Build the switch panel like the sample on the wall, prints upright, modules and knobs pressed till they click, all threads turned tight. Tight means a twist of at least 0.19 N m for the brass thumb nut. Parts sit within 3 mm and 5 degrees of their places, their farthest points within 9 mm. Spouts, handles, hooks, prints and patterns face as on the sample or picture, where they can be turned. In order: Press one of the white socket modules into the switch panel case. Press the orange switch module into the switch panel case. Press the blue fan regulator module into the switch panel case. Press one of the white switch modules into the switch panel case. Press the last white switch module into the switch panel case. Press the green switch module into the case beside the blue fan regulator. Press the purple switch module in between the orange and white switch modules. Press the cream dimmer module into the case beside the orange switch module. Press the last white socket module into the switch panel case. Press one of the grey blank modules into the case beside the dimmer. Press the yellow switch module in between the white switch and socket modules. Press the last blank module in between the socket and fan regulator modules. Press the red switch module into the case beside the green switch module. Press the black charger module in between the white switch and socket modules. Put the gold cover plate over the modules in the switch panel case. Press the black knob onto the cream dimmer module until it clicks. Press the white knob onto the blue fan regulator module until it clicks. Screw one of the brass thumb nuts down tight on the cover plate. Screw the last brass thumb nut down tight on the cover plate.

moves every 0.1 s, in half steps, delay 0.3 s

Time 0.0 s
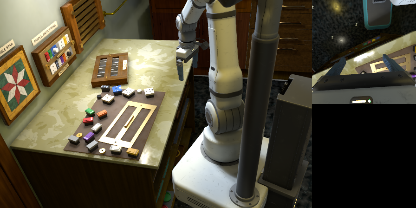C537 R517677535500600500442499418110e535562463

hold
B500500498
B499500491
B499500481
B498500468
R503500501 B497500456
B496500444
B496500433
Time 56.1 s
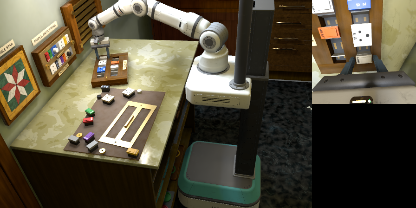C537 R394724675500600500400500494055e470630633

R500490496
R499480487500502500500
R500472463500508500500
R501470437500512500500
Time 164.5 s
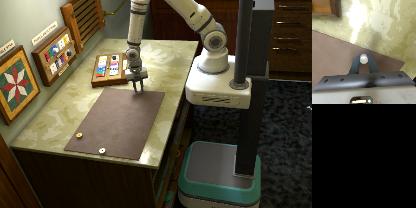C537 R454729586500600500598500517024e488583586

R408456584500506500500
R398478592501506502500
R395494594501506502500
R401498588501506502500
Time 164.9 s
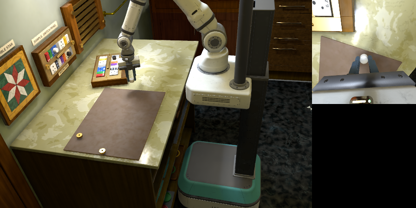C537 R443716595500600499599500515024e494579592

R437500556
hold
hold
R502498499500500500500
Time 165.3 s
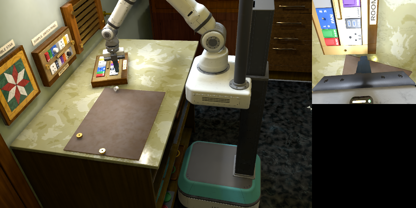C537 R425713612500600499599500511000e486587601

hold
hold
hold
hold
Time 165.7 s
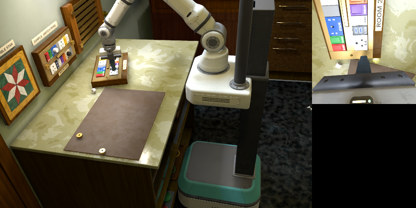C537 R419713617500600499599500510000e485589602

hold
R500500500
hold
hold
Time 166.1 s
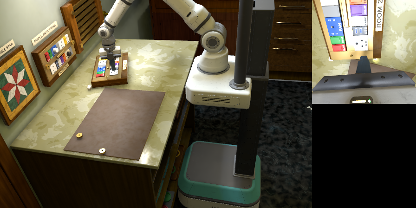C537 R419713617500600499599500510000e485589602

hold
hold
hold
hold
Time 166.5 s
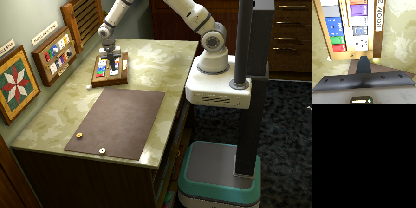C537 R419713617500600499599500510000e484589602

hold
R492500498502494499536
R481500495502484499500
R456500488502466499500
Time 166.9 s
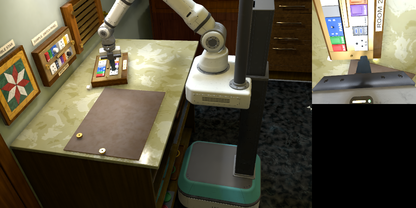C537 R419713617500600499599500510000e484589602

R433500483500446500500
R403504475500424500500
R384510469500410500500
R384520469500408500500
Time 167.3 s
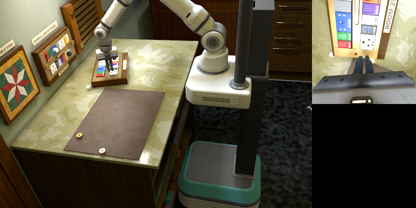C537 R415713616500600500598500522008e482591602

R395528472500414500500
R419530479499434503500
R443530484499456503500
R470520492501476502500
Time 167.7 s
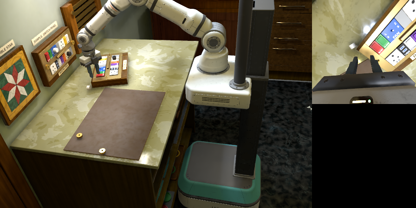C537 R393715610501600500568499573036e470605599

R487512498
hold
R500502500498500501500
hold
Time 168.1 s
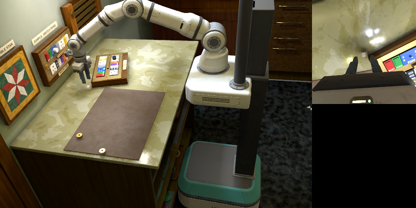C537 R381721606501600500538500592036e462618597

hold
R500500500500496500496
R498504501502492499500
R498510501502492499500
